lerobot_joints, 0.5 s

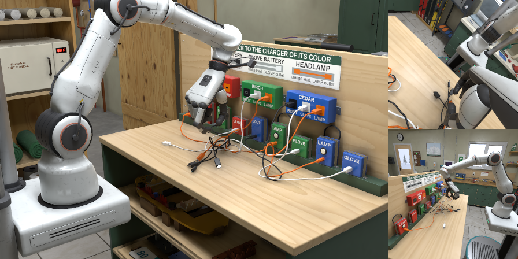R joints -4 25 88 -35 111 139, 569 26 122, 22 8 -97, -97 -11 -22, 15, tips 24 41 155, 25 92 157, 9 62 106, -14 57 94, -30 56 85. Torso joints 517. Base. Camera -312 -1111 570, 55 78 -30, 81 -58 -2
{"j1.pos": -4.1, "j2.pos": 25.2, "j3.pos": 87.5, "j4.pos": -34.9, "j5.pos": 111.4, "j6.pos": 139.4, "grip.pos": 11, "thumb_x.pos": 24.4, "thumb_y.pos": 40.8, "thumb_z.pos": 154.6, "index_x.pos": 24.7, "index_y.pos": 92.2, "index_z.pos": 156.6, "middle_x.pos": 9.1, "middle_y.pos": 61.7, "middle_z.pos": 105.5, "ring_x.pos": -13.9, "ring_y.pos": 56.7, "ring_z.pos": 93.7, "little_x.pos": -30.1, "little_y.pos": 55.6, "little_z.pos": 84.6, "t1.pos": 516.5, "forward.pos": 0.0, "left.pos": 0.0, "turn_left.pos": 0.0}

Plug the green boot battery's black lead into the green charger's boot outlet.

{"j1.pos": -11.0, "j2.pos": 34.6, "j3.pos": 83.5, "j4.pos": -47.1, "j5.pos": 116.2, "j6.pos": 157.0, "grip.pos": 11, "thumb_x.pos": 24.5, "thumb_y.pos": 41.2, "thumb_z.pos": 154.6, "index_x.pos": 24.7, "index_y.pos": 92.3, "index_z.pos": 156.6, "middle_x.pos": 8.3, "middle_y.pos": 61.3, "middle_z.pos": 105.5, "ring_x.pos": -13.9, "ring_y.pos": 56.7, "ring_z.pos": 93.9, "little_x.pos": -29.8, "little_y.pos": 55.7, "little_z.pos": 84.3, "t1.pos": 516.6, "forward.pos": 0.0, "left.pos": 0.0, "turn_left.pos": 0.0}
